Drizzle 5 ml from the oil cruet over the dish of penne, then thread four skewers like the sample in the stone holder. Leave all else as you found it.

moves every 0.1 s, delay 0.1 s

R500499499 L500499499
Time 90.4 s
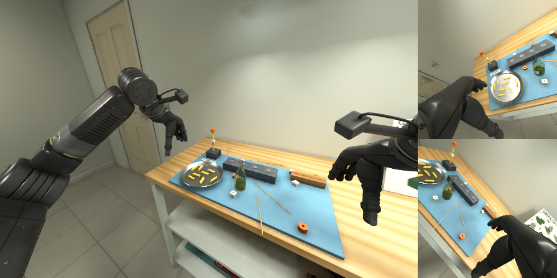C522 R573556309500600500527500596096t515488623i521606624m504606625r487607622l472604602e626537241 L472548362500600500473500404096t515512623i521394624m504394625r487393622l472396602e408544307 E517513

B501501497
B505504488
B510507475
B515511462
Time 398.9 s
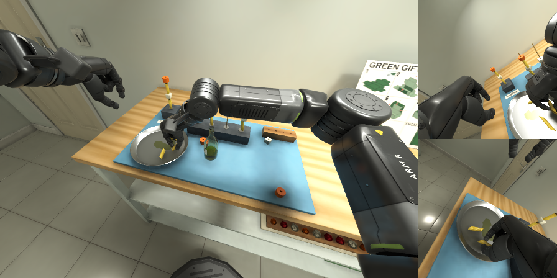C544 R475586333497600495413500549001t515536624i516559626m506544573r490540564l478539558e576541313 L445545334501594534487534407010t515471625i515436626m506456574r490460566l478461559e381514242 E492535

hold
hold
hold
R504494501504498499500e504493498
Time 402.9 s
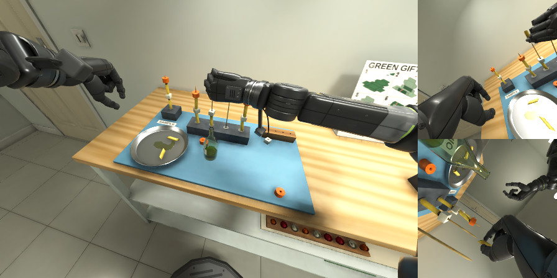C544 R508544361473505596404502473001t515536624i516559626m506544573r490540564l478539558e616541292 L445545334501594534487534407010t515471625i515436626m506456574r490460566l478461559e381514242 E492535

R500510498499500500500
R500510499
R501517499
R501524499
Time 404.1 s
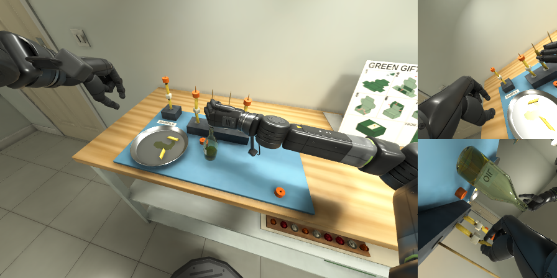C544 R508566361473506596404502473001t515536624i516559626m506544573r490540564l478539558e616559292 L445545334501594534486534407010t515471625i515436626m506456574r490460566l478461559e381514242 E492535

hold
hold
R501499498t500501500i500499500
R501499497t500499500i500501500
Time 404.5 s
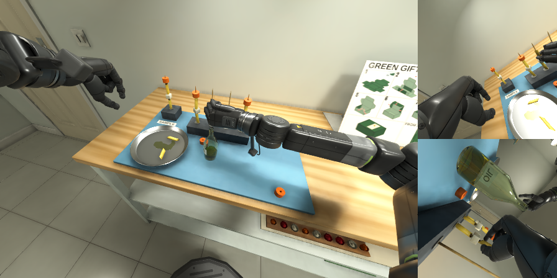C544 R508566361473506596404502473001t515536624i516559626m506544573r490540564l478539558e616559292 L445545334501594534487534407010t515471625i515436626m506456574r490460566l478461559e381514242 E492535

R501499496t500499500
R502498493t500498500i500502500
R503497488t500497500i499503500
R505491481498501500500t500493500i499507500m500500501r500500501l500500501
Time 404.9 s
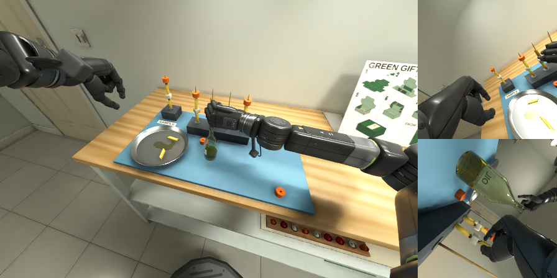C544 R508566359473506596404502473003t514534624i516560626m506544573r490540564l478539558e617559292 L445545334501594534487534407010t515471625i515436626m506456574r490460566l478461559e381514242 E492535

R507482477495501500500t500489500i499510500
R506467487490502500500
R503455500486504501500t501495500r500500501l501500501
R498450506485507501500
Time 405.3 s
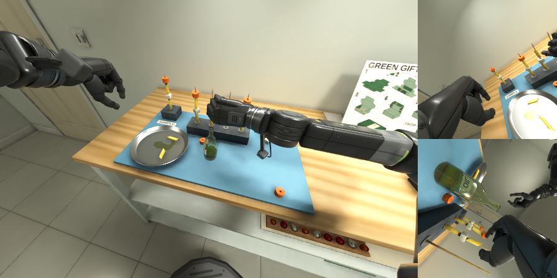C544 R511557353475516596403499475018t514524624i515570626m506544574r490540565l478539559e620551289 L445545334501594534486534407010t515471625i515436626m506456574r490460566l478461559e381515243 E492535

R493454507485510500500m500499501e481446506 Le500500500
R486468504489514499500e473458513
R481483501494517498500
R477495500498519497500
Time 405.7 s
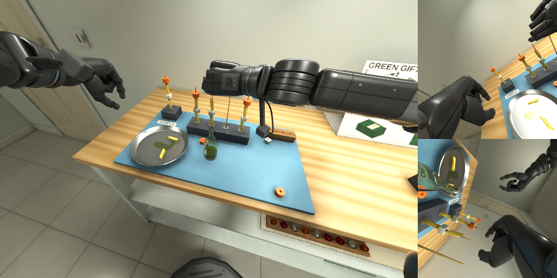C544 R507542356491533594400496492019t515523624i515570626m506543575r490540566l479539559e612530292 L445545334501594534487534407010t515471625i515436626m506456574r490460566l478461559e381514243 E492535

R476500500500519497500
R477505499500519497500
R479508498499519498500
R481512497498519500500
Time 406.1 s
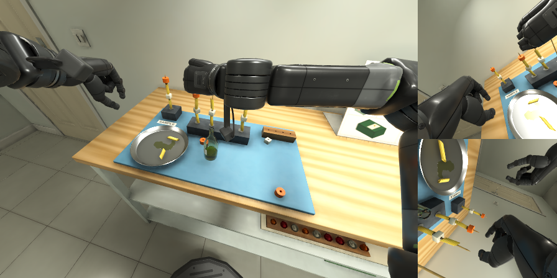C544 R499543356518534592402501519018t515523624i515570626m506543575r490540566l479539560e594523301 L445545334501594534487534407010t515471625i515436626m506456574r490460566l478461559e381514242 E492535

R484517496497519501500
R488522494496519502500e457498511
R491525493495518504500e463502509
R495528492494517506500e469510509
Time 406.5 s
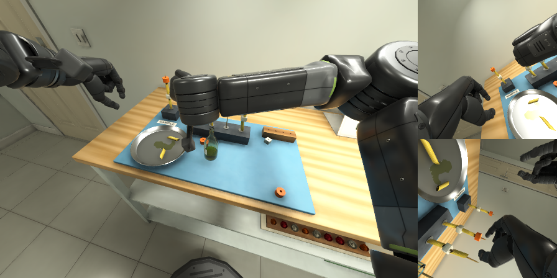C544 R493551354542539582411501545018t515523624i515570626m506543575r490540566l479539560e575521307 L445545334501594534487534407010t515471625i515436626m506456574r490460566l478461559e382514242 E492535

R498532491492516507500e474515508
R499534491492516507500e477517508
R499532491492515508500e480518507
R499533491492515508500e483521507
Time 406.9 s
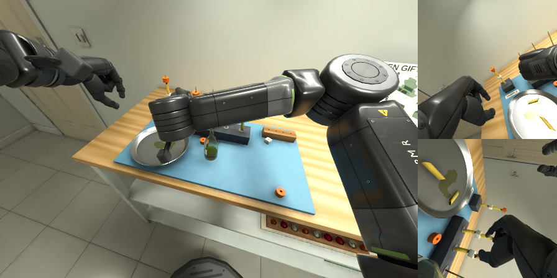C544 R492566350555552565424498565018t515523624i515570626m506543575r490540566l479539560e563526311 L445545334501594534487534407010t515471625i515436626m506456574r490460566l478461559e382514242 E492535

R500534491492515508500e483522506
R500533491493515508500
R500530491493514507500
R500525493494512506500
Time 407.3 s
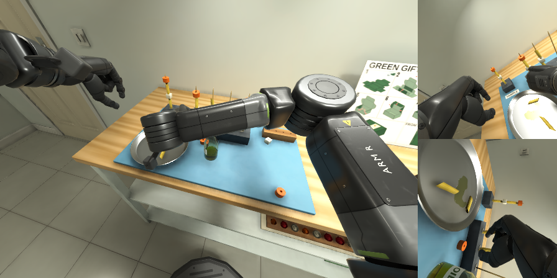C544 R492580346560565546440499580018t515523624i515570626m506543575r490540566l479539560e556535313 L445545334501594534487534407010t515471625i515436626m506456574r490460566l478461559e382514242 E492535

R500518495496509504500
R501510497498505503500
hold
hold
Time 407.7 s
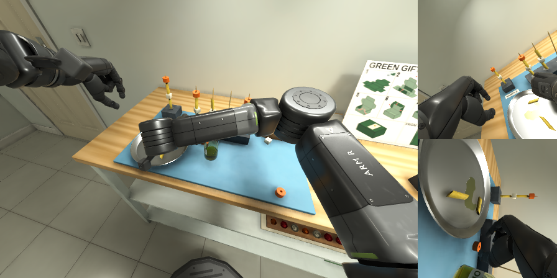C544 R492588344561571536449500586018t515523624i515571626m506543575r490540566l479539560e553542314 L445545334501594534487534407010t515471625i515436626m506456574r490460566l478461559e382514242 E492535

R501499499
hold
hold
hold
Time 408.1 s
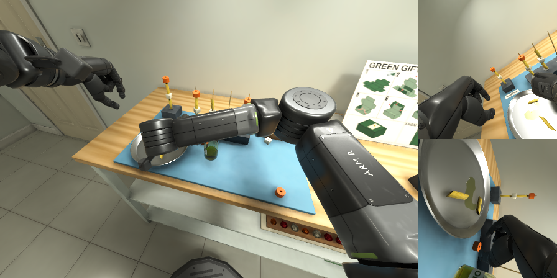C544 R492588344561571536449500586018t515523624i515571626m506543575r490540566l479539560e553542314 L445545334501594534487534407010t515471625i515436626m506456574r490460566l478461559e382514242 E492535

hold
R508506503
R515513506
R518516508
